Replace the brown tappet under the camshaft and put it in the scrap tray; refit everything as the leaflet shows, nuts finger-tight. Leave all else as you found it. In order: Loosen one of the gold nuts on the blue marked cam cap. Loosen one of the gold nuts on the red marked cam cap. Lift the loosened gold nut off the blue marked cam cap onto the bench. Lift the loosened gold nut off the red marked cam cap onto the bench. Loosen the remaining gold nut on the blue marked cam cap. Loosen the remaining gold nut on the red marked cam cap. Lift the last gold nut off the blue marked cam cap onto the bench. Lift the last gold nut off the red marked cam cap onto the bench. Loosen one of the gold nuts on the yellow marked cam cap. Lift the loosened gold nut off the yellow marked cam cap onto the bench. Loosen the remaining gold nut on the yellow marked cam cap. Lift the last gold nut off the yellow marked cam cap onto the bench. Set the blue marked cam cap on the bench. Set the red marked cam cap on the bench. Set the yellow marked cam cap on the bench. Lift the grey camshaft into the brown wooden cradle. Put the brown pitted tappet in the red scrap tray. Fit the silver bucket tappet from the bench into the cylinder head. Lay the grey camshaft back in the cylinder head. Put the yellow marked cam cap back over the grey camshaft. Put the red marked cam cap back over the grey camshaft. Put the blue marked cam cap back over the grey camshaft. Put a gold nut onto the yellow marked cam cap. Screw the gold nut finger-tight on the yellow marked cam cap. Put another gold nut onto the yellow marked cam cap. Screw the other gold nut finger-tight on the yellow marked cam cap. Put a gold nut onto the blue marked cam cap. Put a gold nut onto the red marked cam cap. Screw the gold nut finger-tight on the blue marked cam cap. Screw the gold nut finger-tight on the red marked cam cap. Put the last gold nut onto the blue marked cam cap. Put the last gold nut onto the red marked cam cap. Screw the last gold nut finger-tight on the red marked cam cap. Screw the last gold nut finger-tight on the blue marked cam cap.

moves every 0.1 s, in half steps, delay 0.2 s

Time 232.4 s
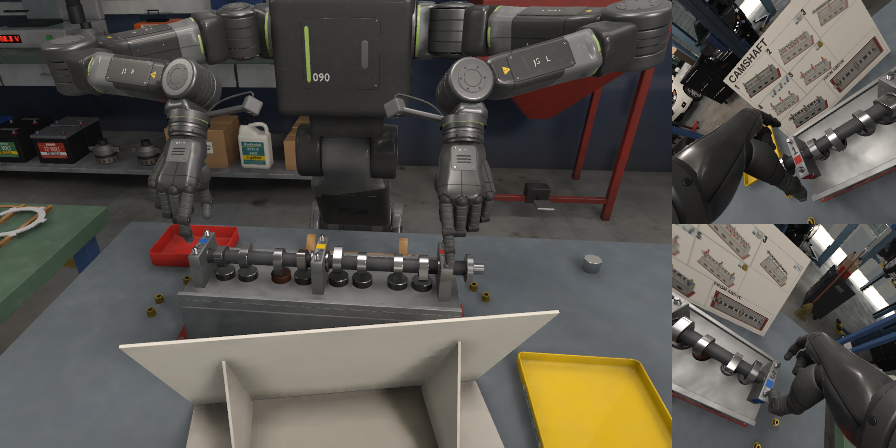C530 R446597417500600499488499401033t518515618i515583621m506543574r490540566l478539559e381547483 L543597405500600500512500599072t515512623i515394624m506456574r490459566l479461559e621535454

Rt498494499
hold
Ri501501500
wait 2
R498500502 L500500502
R501516504 L501516504
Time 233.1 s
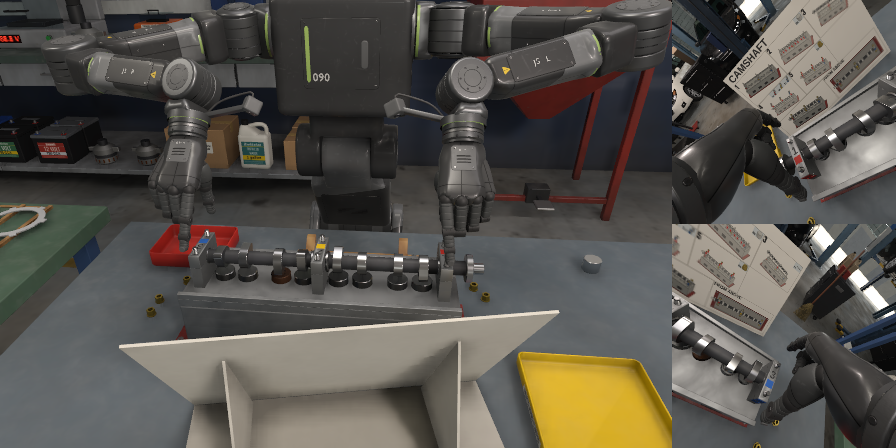C530 R446597417500600499488499401072t515488623i515606624m506543574r490540566l478539559e381547483 L543597405500600500512500599072t515512623i515394624m506456574r490459566l479461559e621535454

R501536504502500502500 L501534504
R501546504 L501544504500500502500
R500542502 L500542502
R500530502 L500530502
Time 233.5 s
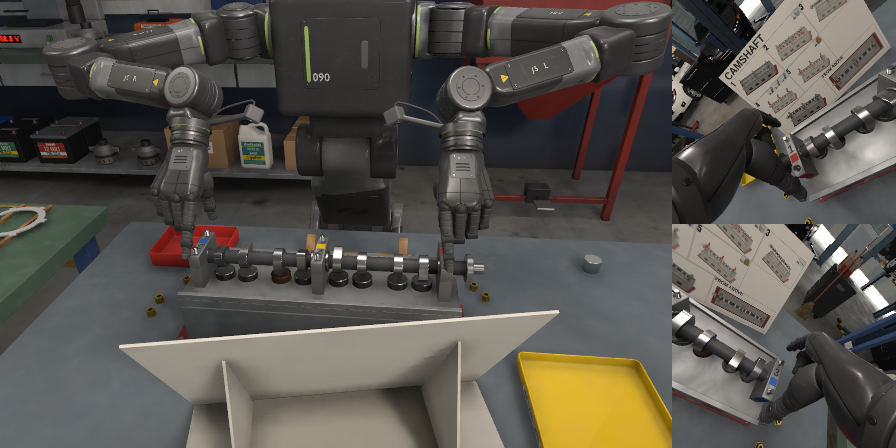C530 R446601417500600500488500401072t515488623i516606624m506543574r490540566l478539559e381548483 L543601405500600500512500599072t515512623i515394624m506456574r490459566l479461559e620536454

R500516502 L500516502
R500506502 L500506502
R500500502
hold
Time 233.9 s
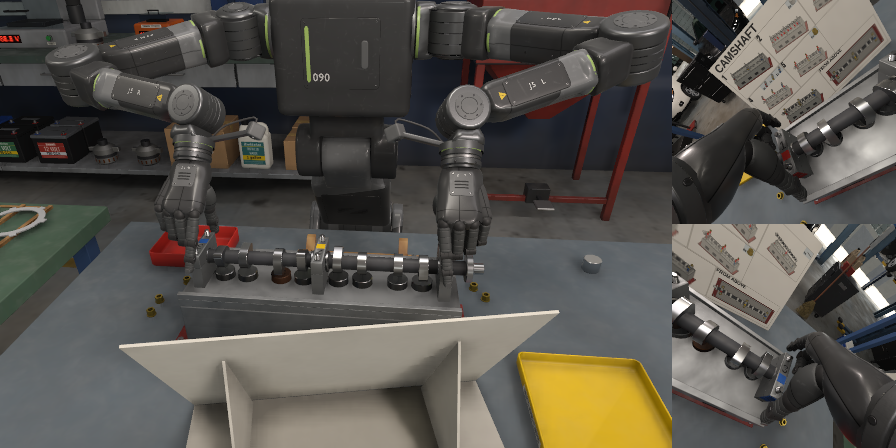C530 R446607417499600500488500401072t515488623i516606624m506543574r490540566l478539559e381551483 L543607405500600500512500599072t515512623i515394624m506456574r490459566l479461559e620540453

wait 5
R500496502t499505502i499490502 Lt500493502i500505502
hold
Ri500491501 Lt500493501
Rt500505500i500495500 Lt500496500i500506500
Rt500504500i500496500 Li500505500
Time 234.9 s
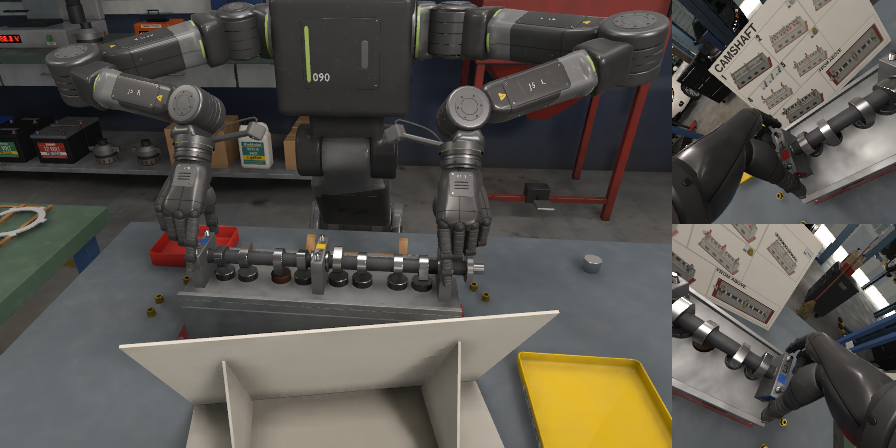C530 R446607417499600500488500401065t515491624i515598625m506543574r490540566l478539559e381551483 L543607405500600500512500599066t515508624i515398625m506456574r490459566l479461559e620540453

Rt500504500i500495500 Li500505500
Rt500504500i500495500 Li500505500
Rt500505500i500499500 Li500506500
Ri500501500 Lt500500499i500505500
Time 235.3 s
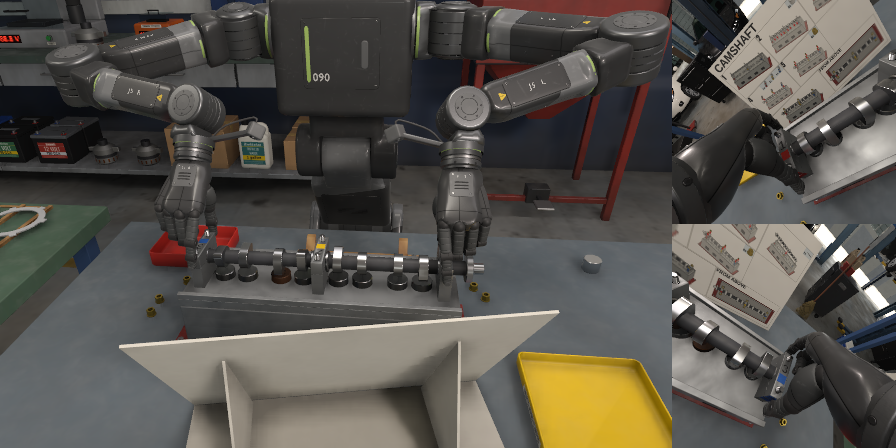C530 R446607417499600500488500401056t515496624i515592625m506543574r490540566l478539559e381551483 L543607405500600500512500599058t515504625i515404625m506456574r490459566l479461559e620540453

R500498502t500504500 Lt500496500i500505500
Rt500504500 Lt500495500i500501500
Rt500504500
Rt500499500 Lt500496500
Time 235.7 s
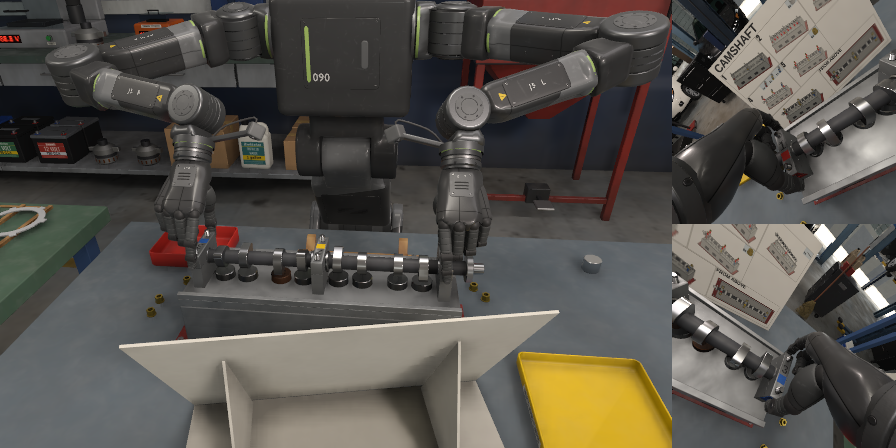C530 R446607417499600500488500401051t515502625i515592625m506543574r490540566l478539559e381551483 L543607405500600500512500599053t515501625i515409625m506456574r490459566l479461559e620540453

Rt500505500i500494500 Lt500496500
Rt501511501i501488501m500500497r500500497l501501498 Lt500496500
Rt501515500i501484500 Li500506500
Rm500500497l501501497 Lt501492501i501512501m500500498r500500498l500499498
Rt500515500i500485500m500500497r500500497 Lt501487500i501517500m500500497r500500497l500500497
Rm500500497l500500498 Lt501486500m500500497
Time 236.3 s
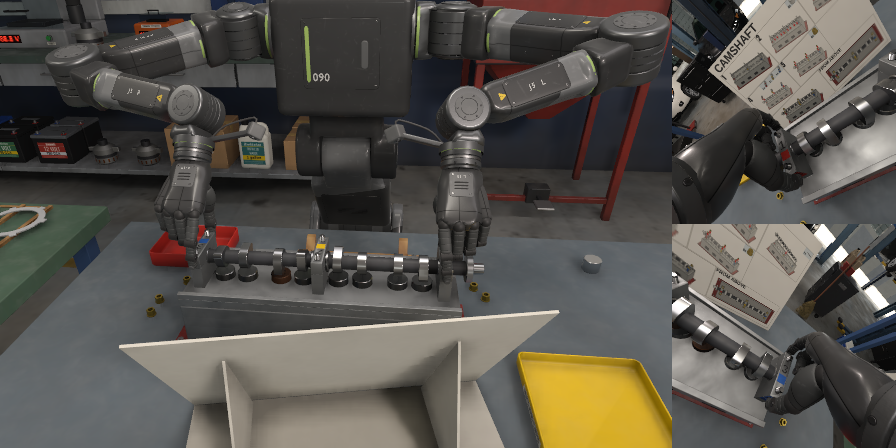C530 R446607417499600500488500401048t515504625i515590625m506543571r490540563l479540558e381551483 L543607405500600500512500599049t515497624i515409625m506456574r490459566l479461559e620540453

Rm500500497r500500497l500500498 Lt501485500i501516500m500500497r500500497l501500497
R500488502m500500497r500500497l500500498 L500486502t500485500m500500497r500500497
R500470502 L500468502m500500497l501499498
R498450502m500500497r500501497l500501498 L500448502m500500497r499500497l500500498
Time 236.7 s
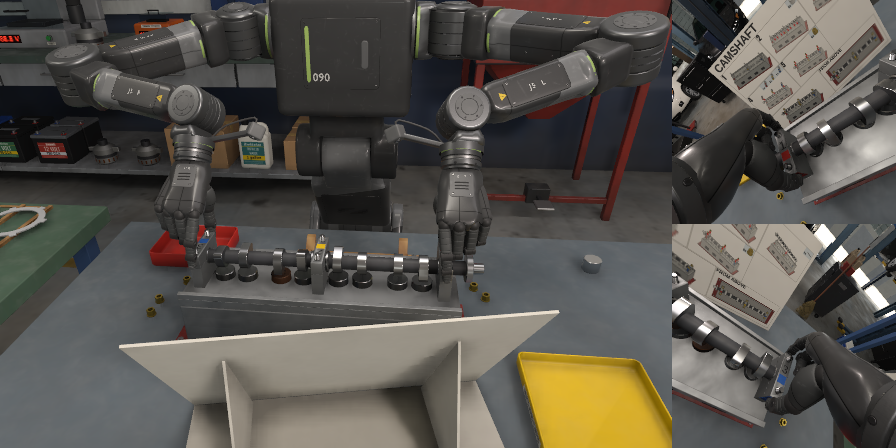C530 R446607417499600500488500401048t515504625i515590625m506544568r490540561l479540555e381551483 L543607405500600500512500599048t515497625i515411625m506456571r491459563l479461556e620540453

R498436502 L501434504
R497440505 L505438503m500500497r500500497l500500498
R490456503m500501498r499501498l500501498 L513454504
R476488505e489488520 L534480510m500500497r500499498e525488533
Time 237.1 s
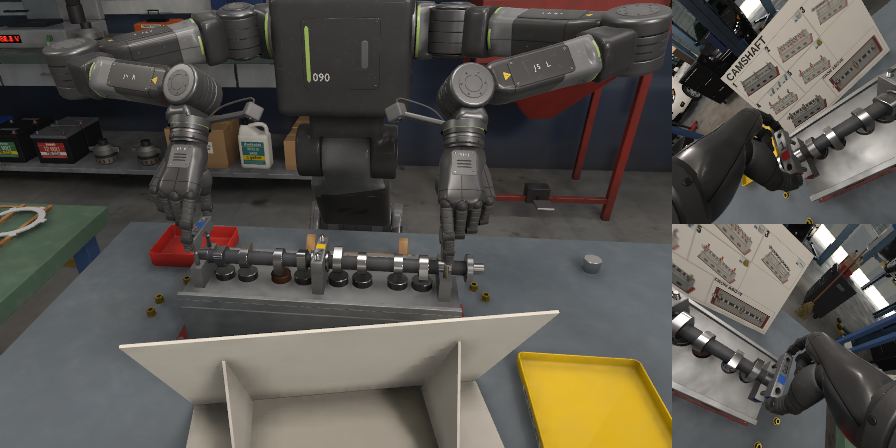C530 R445597417499600500488500401048t515504625i514590625m506544565r490541558l478541553e381548483 L543597405499600500512500599048t515496625i515411625m506456567r490460559l479461553e621537454

R459522508e477496539 L563502516m500499498l500499499
R441550510m500501499r500502499 L585526519
R427568512 L596548521t501485500m500499499r500499499
R421578513 L594568521
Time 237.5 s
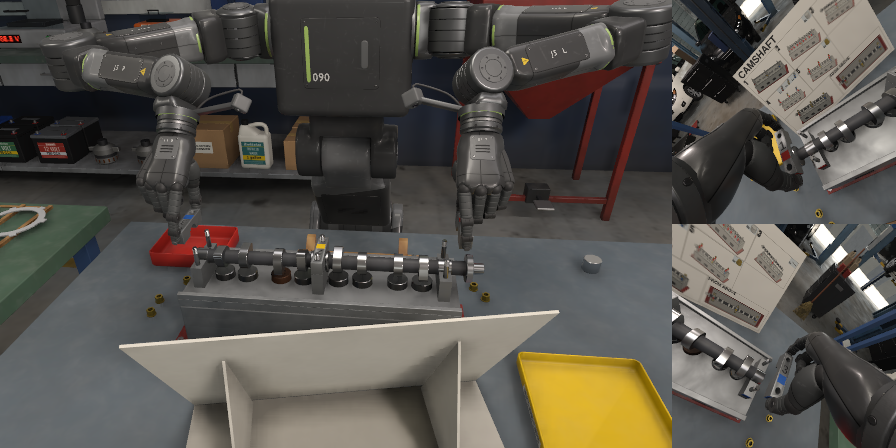C530 R439597417499600500488500401048t515504625i514590625m506545563r490542556l478542551e379546487 L552594407500600500512500599048t515496625i515411625m506456563r490459557l479460552e626535460

R417582513 L586582521r500499499l500499499
R417582511 L579590517
R417582511 L575594516
R419584511 L575596516
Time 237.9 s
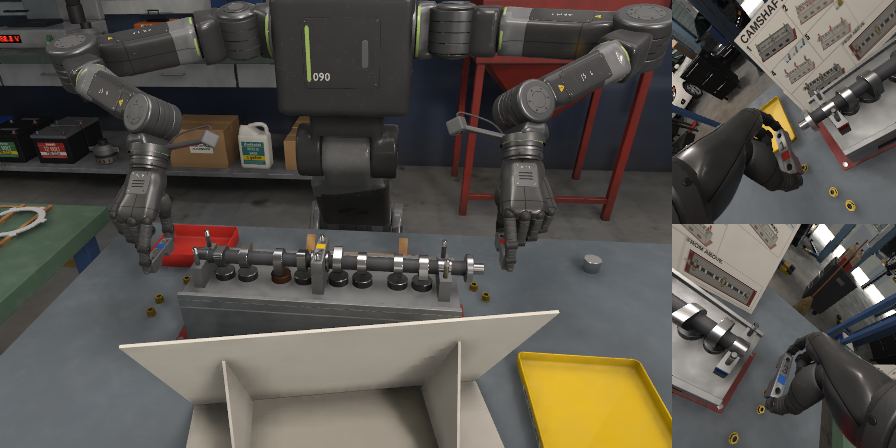C530 R424613420499600501488501401048t515504625i514590625m506545562r490543555l478542551e374549499 L570609411499600500512500599048t515496625i515411625m506455563r490458556l478459551e636540477

R423582511 L573596516
R441576508 L560590514
R462568505 L542580508
R482556500 L521566505
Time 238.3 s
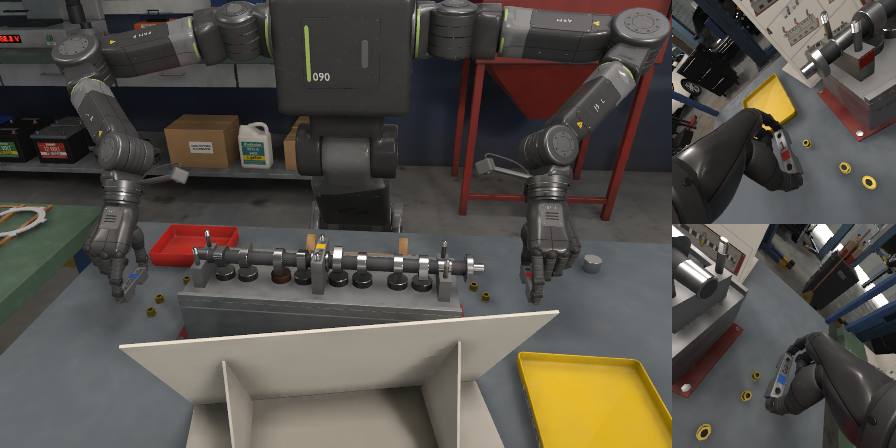C530 R408629422499600501488501401048t515504625i514590625m506545562r490543555l478542551e372552507 L584628414500600500512500599048t515496625i515411625m506455563r490458556l478458551e640544485

R494546499e504512487 L506552501
R498532500 L500534500e493506481
L500516500e494500485
R500502500
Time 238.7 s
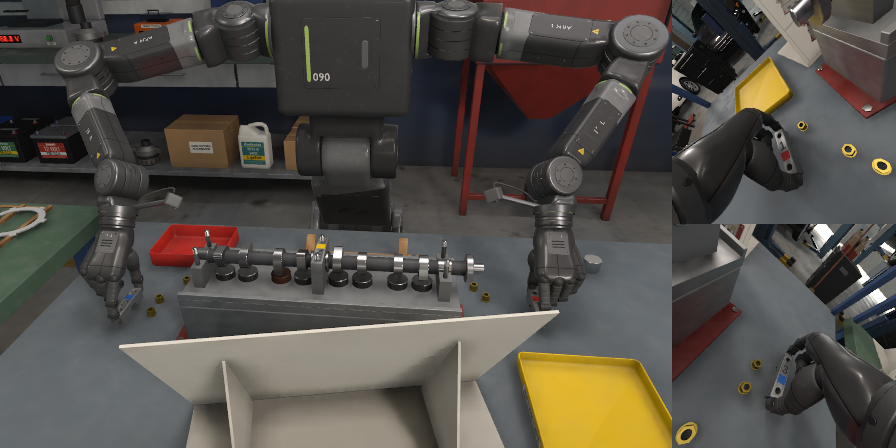C530 R405641422499600501488501401048t515504625i514590625m506545562r490543555l478542551e372555507 L588641415499600500512500599048t515496625i515411625m506455563r490458556l478458551e639547484

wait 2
Rt500512500i501489500 Lt501489500i500512500
Rt500504500i500496500 Lt500496500i500504500
Rt500499500i500501500 Lt500501500i500499500
R500496500t500499500i500501500 L498498500t500501500
R500476500t500498500i500502500 L498488500t500502500i500498500
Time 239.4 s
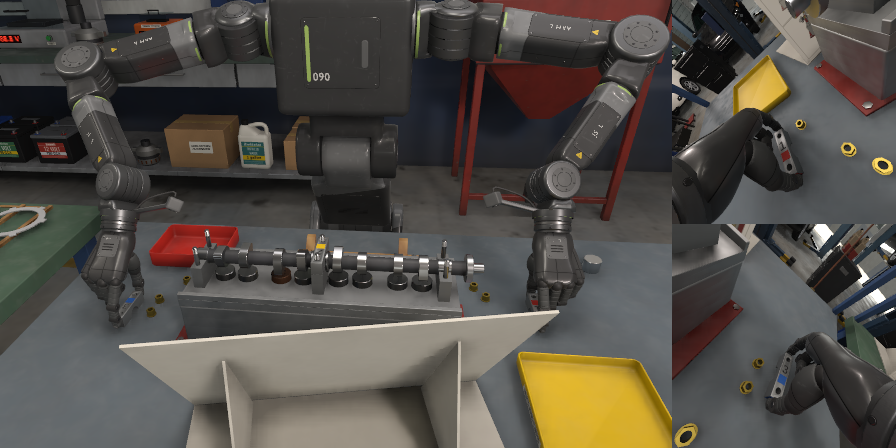C530 R405642422499600500488500401049t514503624i514590625m506545562r490543555l478542551e373556506 L588642415500600500512500599050t515497624i515410625m506455563r490458556l478458551e638547482

R504450499t500498500i500502500 L498478500t500502500i500498500
R520424497t500494500i500506500m500499502r500499501l500499501 L500466500t500506500i500494500m500500502r500501501l500501501
R542412496t501492500i501508500m500499505r500499502l500500503 L500458500t500508500i500491500m500501506r500503503
R570404492m500499506r500498506l500499504 L494452499t500506500i500493500m500502507r500502506l500501504
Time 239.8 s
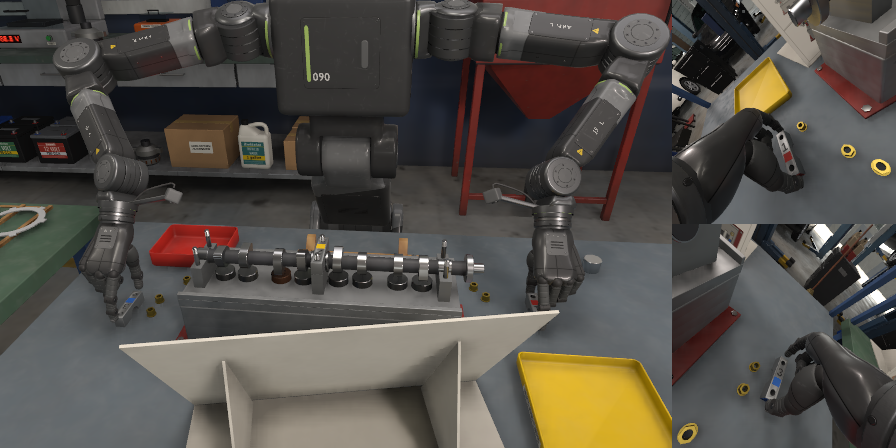C530 R405635422499600500488500401053t514501624i514593625m506545562r490543555l478542551e372554507 L588639415499600500512500599053t515500624i515408625m506455563r490458556l478458551e639546483

R587404488m500500506r500499504l501498506 L485448494m500501507l500501504
R597406487m500500506r500498507 L475444491m500500506l501501506
R597408487m500500505l500500502e516482437 L464442489r500500502
R601410486m500499504r500499504l500500502 L458440488r500500502l500500503
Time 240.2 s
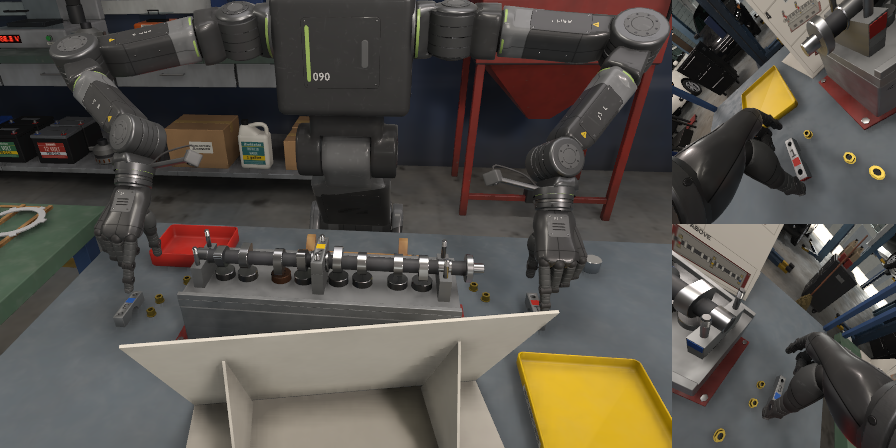C530 R419617420499600500488500401064t515493624i515601625m506544569r490541561l478540556e372551505 L586630414500600500512500599064t515507624i515400625m506457571r490460562l478460555e640544486

R603418486r500500502 L456442490r500500502l500500502
R615438486l501499502 L456442488r500500502
R621462485 L458444488r500500502
R631482484e576502389 L456444488
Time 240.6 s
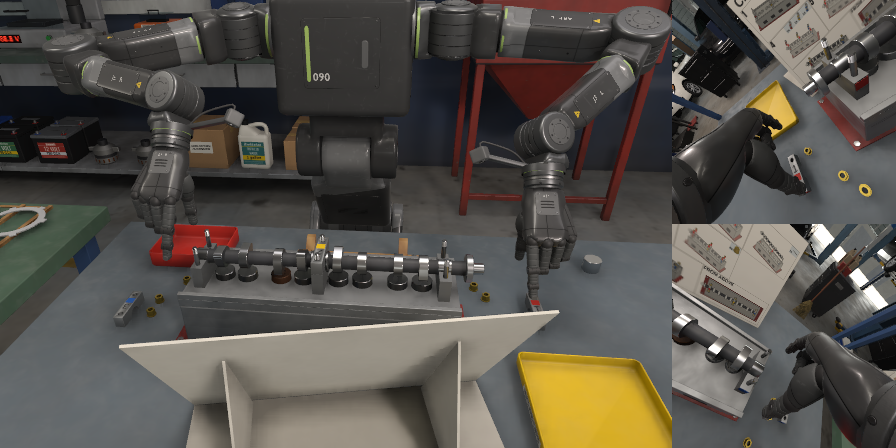C530 R437602418499600500488500401064t515493624i515601625m506543574r490540565l478540559e377548490 L579620412499600500512500599064t515507624i515400625m506456574r490460564l478460558e639543484

R633492482e588504391 L458442488
R633496482e599504398 L456442490
R633498484e608508406 L456442490
R627500487e610508420 L456442490e481476462
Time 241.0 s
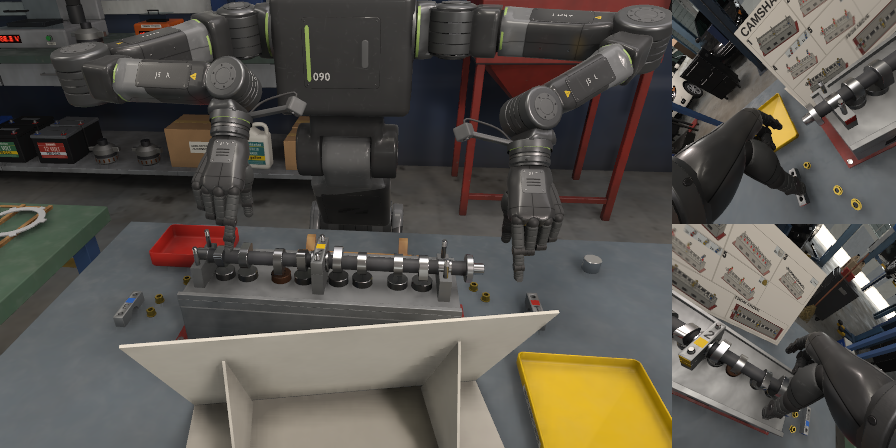C530 R466597414499600500488500401064t515493624i515601625m506543574r490540566l479539560e392548469 L570607409499600500512500599064t515507624i515400625m506456574r490460566l478461559e637541479

R615506488e602510437 L456444492
R582516493e575514461 L461450493
R546530496e544518482 L465458495
R516544500 L473466496
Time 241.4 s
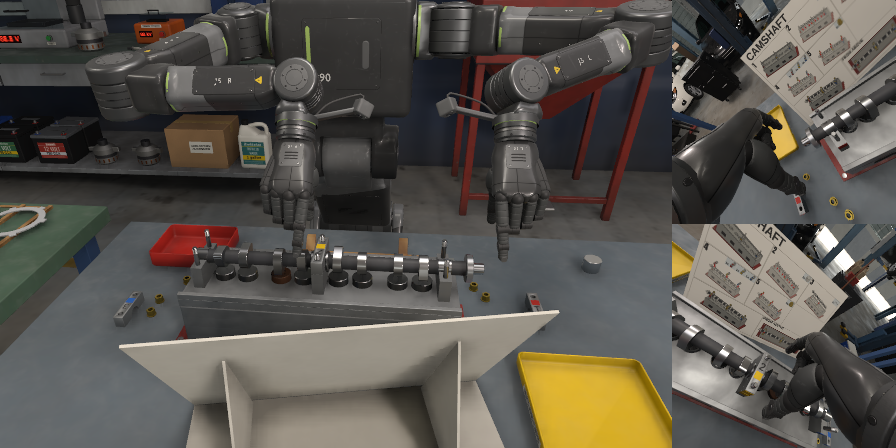C530 R490598411499600501488501401064t515493624i515601625m506543574r490540566l479539560e413550453 L562597407499600500512500599064t515507624i515400625m506456574r490460566l478461559e634537471

R504548501 L479476497
R499534504 L490486499
hold
hold
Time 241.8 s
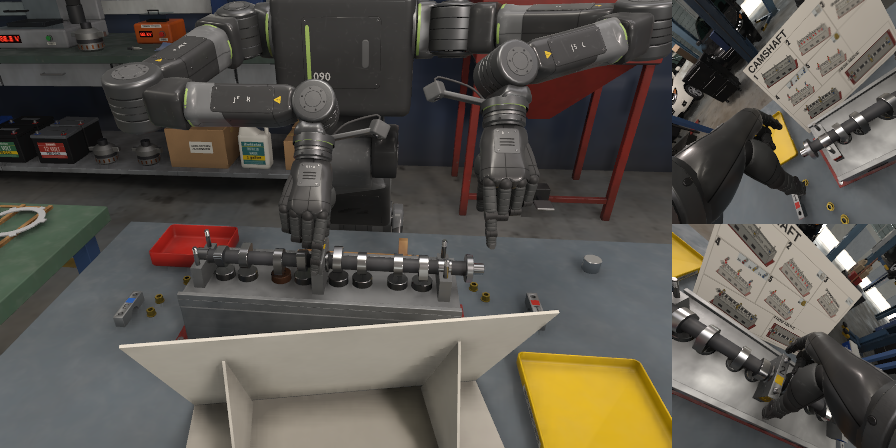C530 R494606411499600501488501401064t515493624i515601625m506543574r490540566l479539560e419554451 L557591406500600500512500599064t515507624i515400625m506456574r490460566l478461559e631534467

hold
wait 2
L496498503
R496498501 L494496503
hold
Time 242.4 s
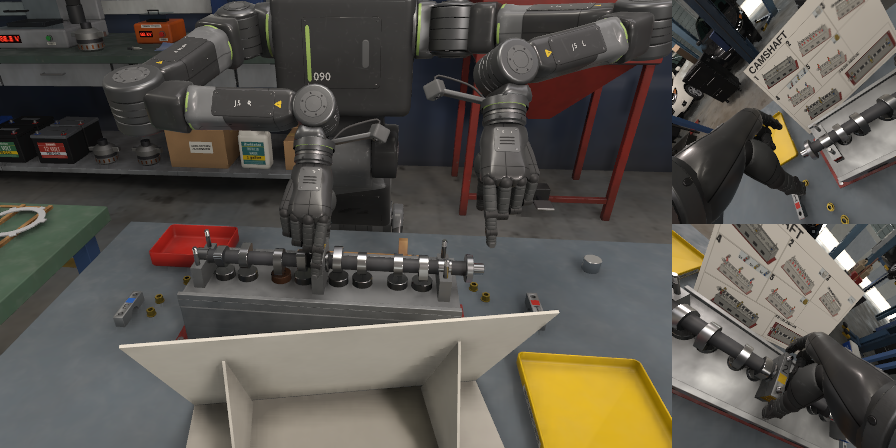C530 R494607411499600500488500401064t515493624i515601625m506543574r490540566l479539560e419555451 L557591406499600500512500599064t515507624i515400625m506456574r490460566l478461559e631534467

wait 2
Rt500503500i500496500
Rt500505500i500494500
Ri500494500
Rt500504500i500494500
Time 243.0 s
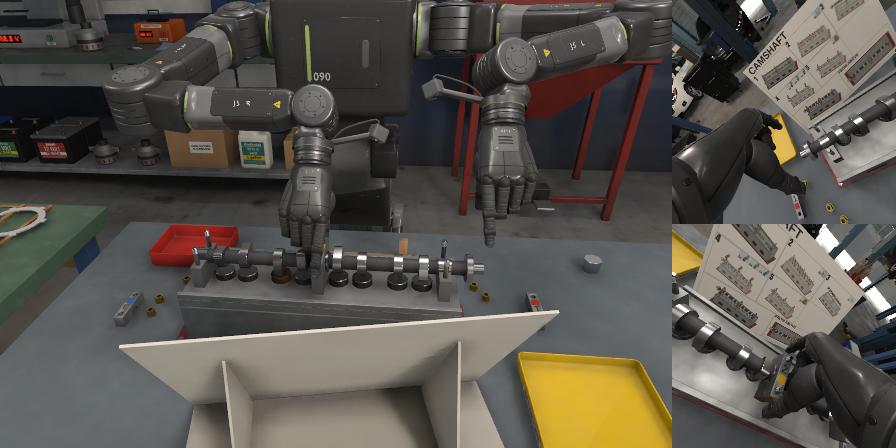C530 R494607411499600500488500401062t515494625i515600625m506543574r490540566l479539560e419555451 L557591406499600500512500599064t515507624i515400625m506456574r490460566l478461559e630534466

Rt500504500i500494500
Rt500505500i500494500
Ri500499500
Rt500504500
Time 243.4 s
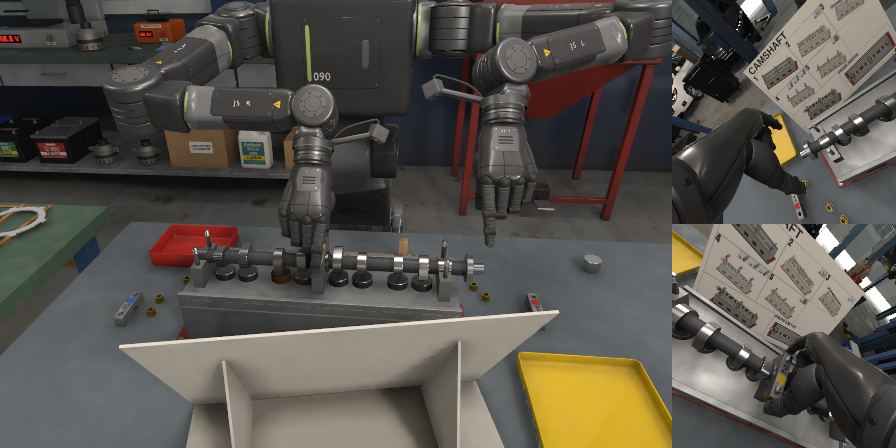C530 R494607411499600500488500401053t515500625i515591625m506543574r490540566l479539560e419555451 L557591406499600500512500599064t515507624i515400625m506456574r490460566l478461559e630534466

Rt500504500i500493500
Rt500509501i500487501m500500497r500500498l500500498
Rt500514500i501482500r500500497l501500497
R498498502500500498500m500500497
R501496504t500515500m500500497r500500497l501501497
R501478504m500500497r500500497
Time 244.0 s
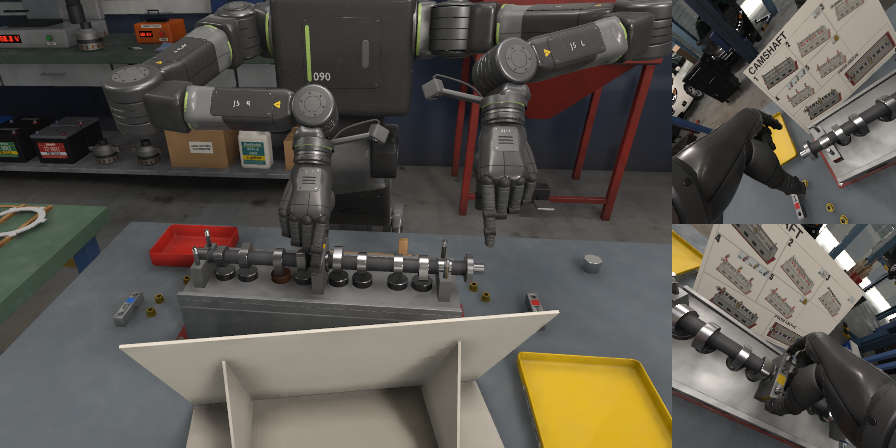C530 R494607411499600500488500401048t515503625i515589625m506543573r490540565l479539559e419555451 L557591406499600500512500599064t515507624i515400625m506456574r490460566l478461559e630534466

R501456504m500500497l500500498
R498432502t501514500m500500497r500500497l500500498
R496426503498498500500e495458495
R482436500498496500500m500500497r500501497l500501498e482460502
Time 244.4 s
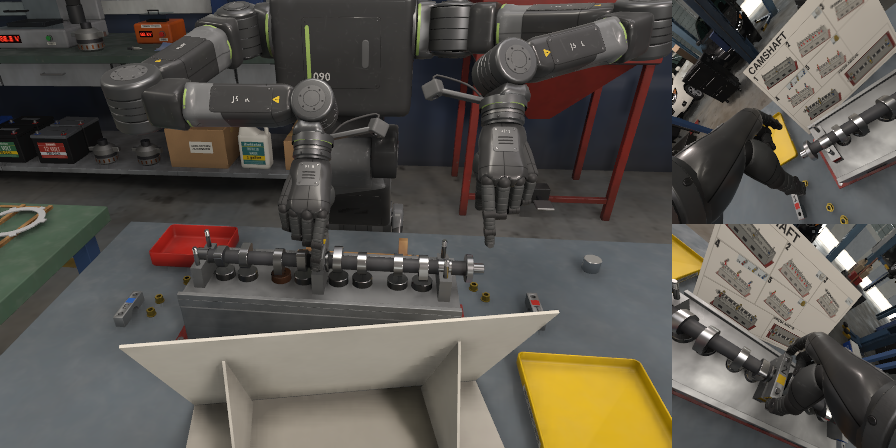C530 R494605411500600500488500401048t515503625i515589625m506543569r490540561l479540555e419554451 L557591406499600500512500599064t515507624i515400625m506456574r490460566l478461559e630534466

R461456495500492500500
R424476488500486500500
R393492484500480500500t501515500m500501498r499501499l500501499
R370498481500476498500
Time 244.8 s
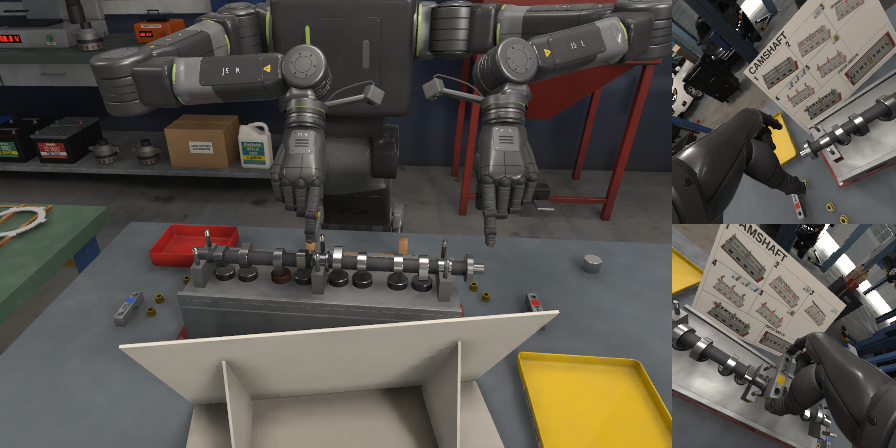C530 R491591410500600500490500400048t515503624i515589625m506543565r490541558l479540553e415547452 L557591406499600500512500599064t515507624i515400625m506456574r490460566l478461559e630534466

R366500482500474498500e393494589
R366502480500474500500m500501499r500501499l500501499e406492592
R370502480500476500500e421496590
R378516482500478500500e438502581
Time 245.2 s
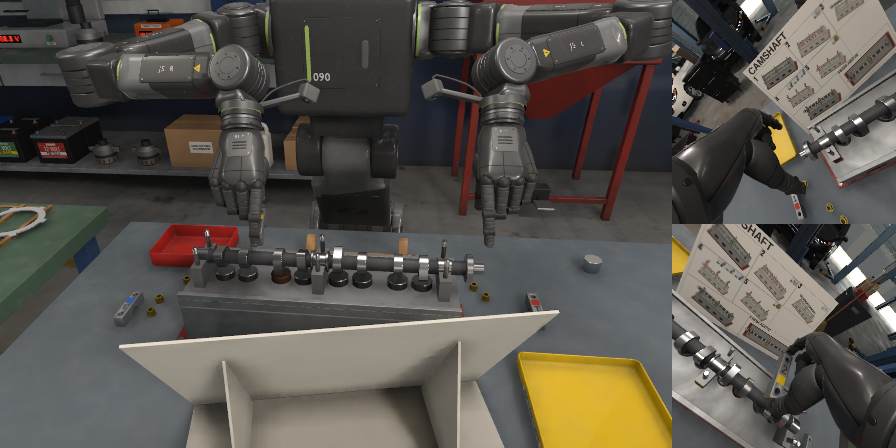C530 R468591406500600500506500400048t515503624i515589625m506544563r490541557l478541552e395547466 L556591406500600500512500599064t515507624i515400625m506456574r490460566l478461559e630534466

R391532485500478500500
R407562486500482500500
R419584487500484500500
R426604490500486500500
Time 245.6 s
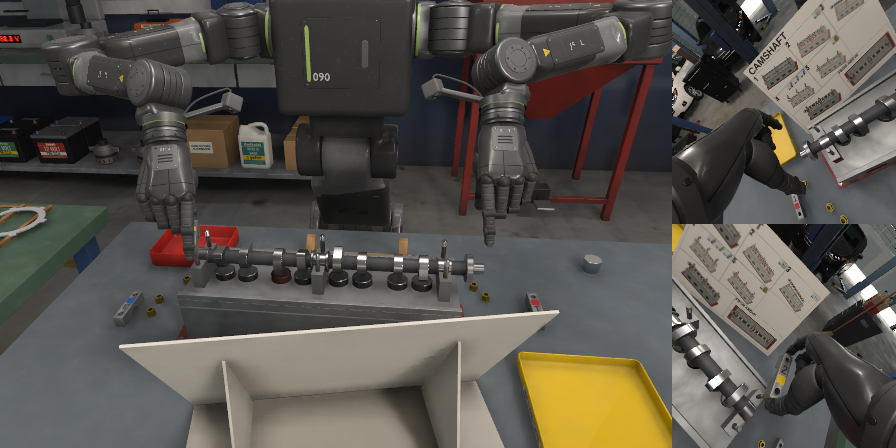C530 R444594402500600500522500402049t515503624i515589625m506545563r490542556l478542551e382547481 L556591406499600500512500599064t515507624i515400625m506456574r490460566l478461559e630534466

R428608490498486500500
R428614490498486500500e498532514
R432610491498486500500e505530503
R445604493498490500500
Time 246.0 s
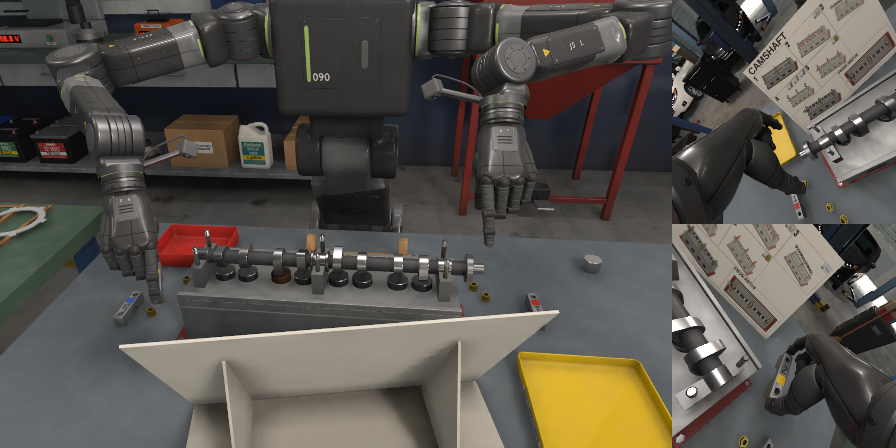C530 R429614400501600501532501405049t515503624i515589625m506545563r490542556l478542551e379553488 L556591406500600500512500599064t515507624i515400625m506456574r490460566l478461559e630534466

R463588495498494500500
R482572498
R494552501
R502528502
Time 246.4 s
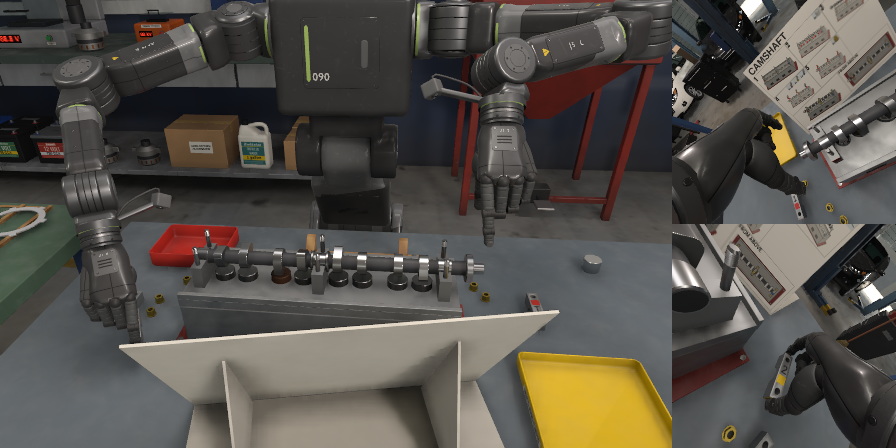C530 R418635398501600500539500408049t515503624i515589625m506545563r490542556l478542551e381560488 L556591406500600500512500599064t515507624i515400625m506456574r490460566l478461559e630534466

R500508502
R500500502
hold
hold
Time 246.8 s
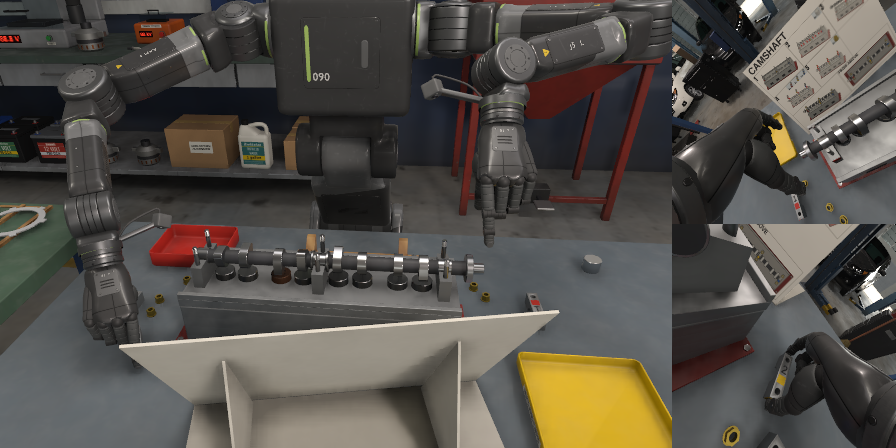C530 R417642398501600500539500408049t515503624i515588625m506545563r490542556l478542551e382563487 L556591406500600500512500599064t515507624i515400625m506456574r490460566l478461559e630534466

Rt500508500i500492500
R500500502500498500500t500501500i500500501
Rt500499500i500501500
R500496502500500500500t500498500i500501500
R500476502t500498500i500501500
R500454502t500497500i500502500
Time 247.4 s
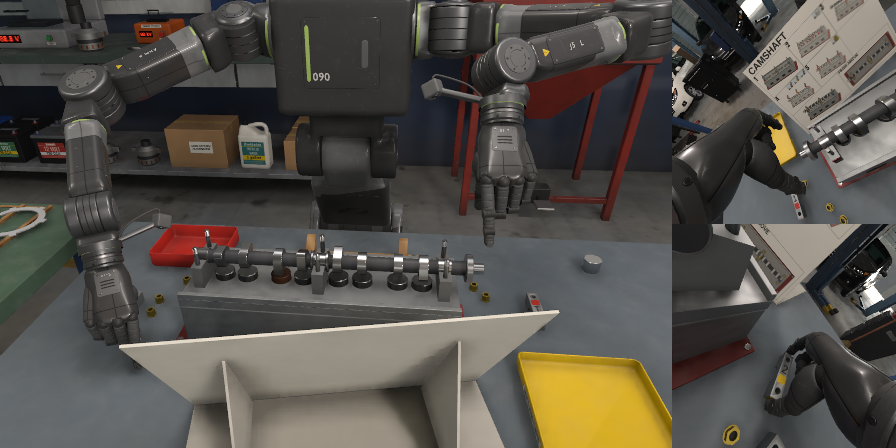C530 R417642398500600500540500408051t515501624i515590626m506545563r490542556l478542551e382563487 L556591406500600500512500599064t515507624i515400625m506456574r490460566l478461559e630534466

R500440500t500492500i500509500m500499504r500499504l501498502
R500444502i500509500m500499506l500499503
R502464502t500496500r500497505l501498505
R500484502m500500506r500499505l500499503
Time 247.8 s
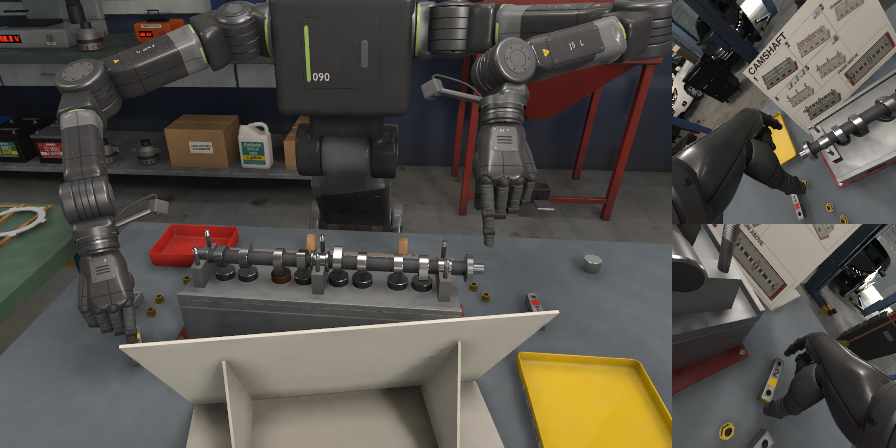C530 R417635398500600500539500408057t515497624i515594626m506545563r490542557l478542551e381560488 L556591406500600500512500599064t515507624i515400625m506456574r490460566l478461559e630534466

Rm500500506r500500504
Rr500501503l500500502
Rr500500502
Rr500500502
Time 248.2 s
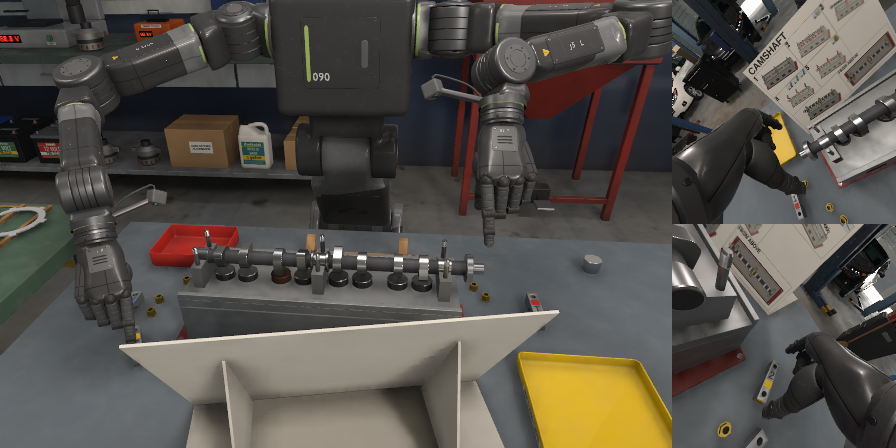C530 R417631398500600500539500408064t515493624i515600625m506544572r490540564l478540556e380559489 L556591406500600500512500599064t515507624i515400625m506456574r490460566l478461559e630534466

R502498502l500500502
R504498501
hold
hold
Rl501499501
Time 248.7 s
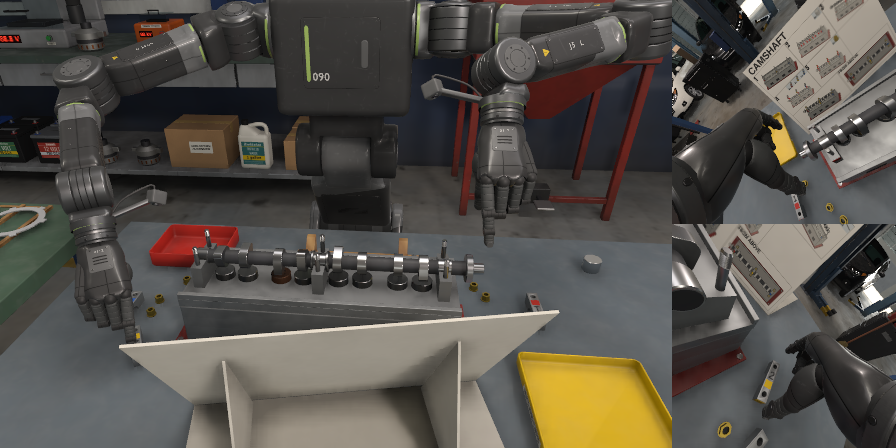C530 R417631398500600500539500408064t515493624i515600625m506544574r490540566l478540559e380559489 L556591406500600500512500599064t515507624i515400625m506456574r490460566l478461559e630534466

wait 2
R515478508500506500500t500506500i500496500 L488500502t500494500i500506500
R532456514500512500500t500512500i500491500e492476503 L476504503t500489500i500512500
R554428523500518500500t500512500i500490500 L460508503t500488500i500512500
R567414529500522500500t500511500i500490500 L450510505t500489500i500511500
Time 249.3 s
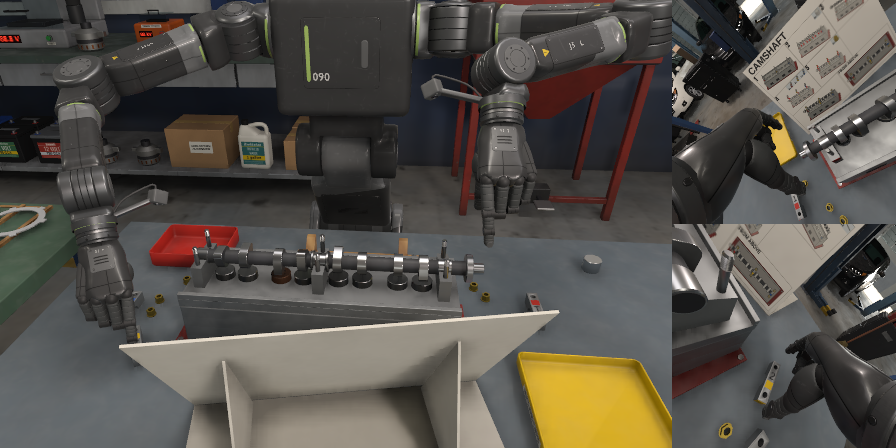C530 R418630398501600500538500408062t515494624i515599626m506544574r490540566l479539560e380558489 L556591406499600500512500599062t515506624i515401625m506456574r490460566l478461559e630534466

R573400532500526500500t500512500i500489500 L436512505t500488500i500512500
R575398532500528500500t500512500i500490500 L430516504t500488500i500512500
R577400534502528500500t500510500i500490500 L428520504t500490500i500505500
R579408534502528500500t500500499i500499500 L434522503t500498500i500505500
